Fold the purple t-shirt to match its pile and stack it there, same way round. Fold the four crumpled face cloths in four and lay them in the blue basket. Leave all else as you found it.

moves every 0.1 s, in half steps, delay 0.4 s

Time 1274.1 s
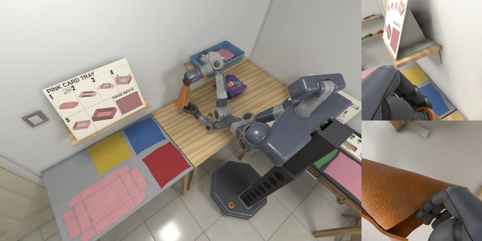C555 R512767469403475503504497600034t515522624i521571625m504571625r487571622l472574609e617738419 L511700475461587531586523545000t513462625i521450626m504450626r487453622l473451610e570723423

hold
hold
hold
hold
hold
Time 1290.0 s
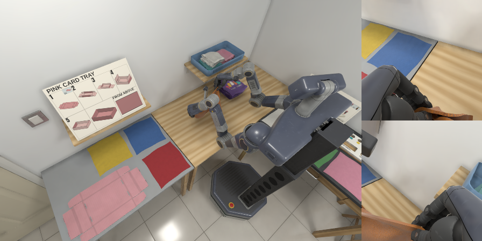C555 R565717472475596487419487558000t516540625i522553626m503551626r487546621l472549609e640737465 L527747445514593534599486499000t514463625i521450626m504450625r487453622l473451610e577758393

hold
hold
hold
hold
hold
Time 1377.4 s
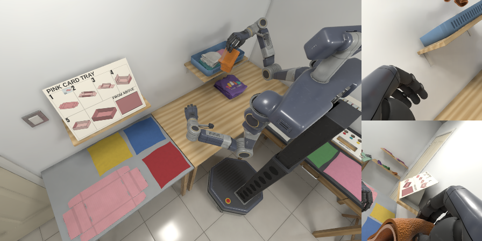C555 R578666506450581469431441458007t514538623i521560625m504561625r487556622l472557609e646692491 L521731433509581558511557419035t515478624i521428626m504428625r487428622l472426610e586726371

B531500500
B522500500
B511500500
hold
hold
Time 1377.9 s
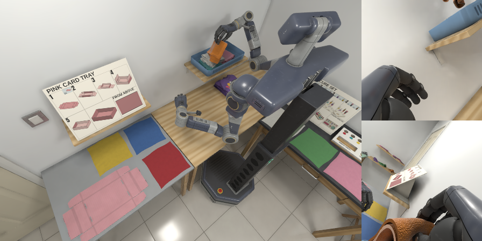C555 R563666527450581469431441458007t514538623i521560625m504561625r487556622l472557609e633692510 L507731454509581558511557419035t515478624i521428626m504428625r487428622l472426610e573726389

hold
hold
hold
hold
hold
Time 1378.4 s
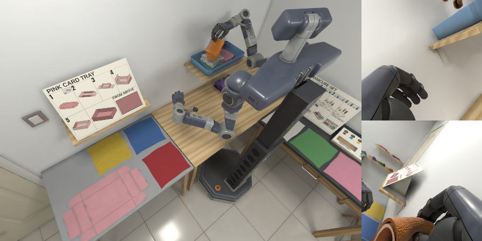C555 R562665529450581469431441458007t514538623i521560625m504561625r487556622l472557609e632692512 L506730456509581558510557419035t515478624i521428626m504428625r487428622l472426610e572726391

hold
hold
hold
hold
hold
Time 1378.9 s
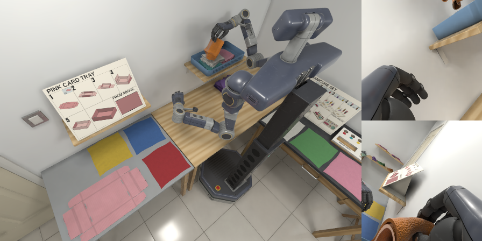C555 R561666530450581469431441458007t514538623i521560625m504561625r487556622l472557609e631692512 L505731457509581558510557419035t515478624i521428626m504428625r487428622l472426610e572726392

hold
hold
hold
hold
hold
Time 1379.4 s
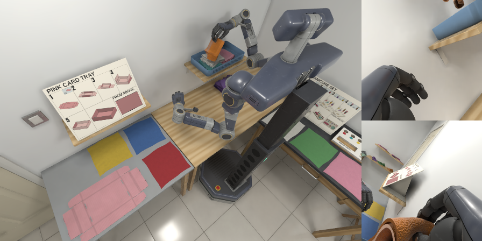C555 R561666530450581469431441458007t514538623i521560625m504561625r487556622l472557609e631692512 L505731457509581558511557419035t515478624i521428626m504428625r487428622l472426610e572726392

hold
hold
hold
hold
hold
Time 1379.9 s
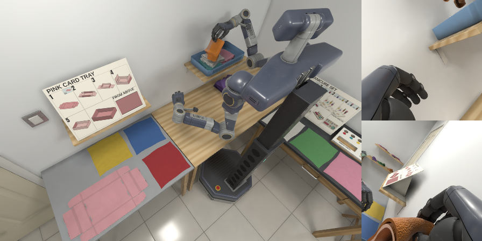C555 R561666530450581469431441458007t514538623i521560625m504561625r487556622l472557609e631692512 L505731457509581558510557419035t515478624i521428626m504428625r487428622l472426610e572726392

hold
hold
hold
hold
R504506513
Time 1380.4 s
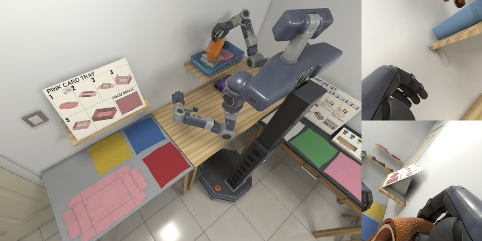C555 R561666530450581469431441458007t514538623i521560625m504561625r487556622l472557609e631692512 L505731457509581558510557419035t515478624i521428626m504428625r487428622l472426610e572726392

R507512527500500503500
R510516533
R513516533
R521510530
R533504527
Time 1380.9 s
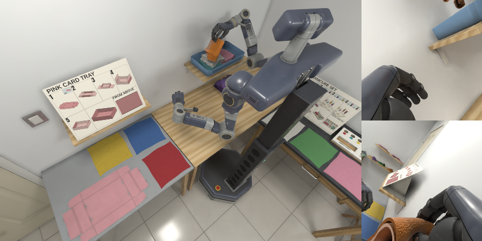C555 R562667533450580469432441458007t514538623i521560625m504561625r487556622l472557609e632691513 L505731457509581558511557419035t515478624i521428626m504428625r487428622l472426610e572726392

R538504524
R538504524e528492511
R537506525e534490514
R538510527e531490511
R538510524e531490511
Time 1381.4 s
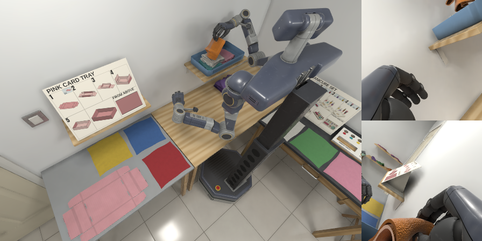C555 R568670541449580469432440458007t514538623i521560625m504561625r487556622l472557609e635689515 L505731457509581558511557419035t515478624i521428626m504428625r487428622l472426610e572726392

R538510524e534488511
R535514524e527488510
R534516523
R533518521501500499500
R531516520e520488508
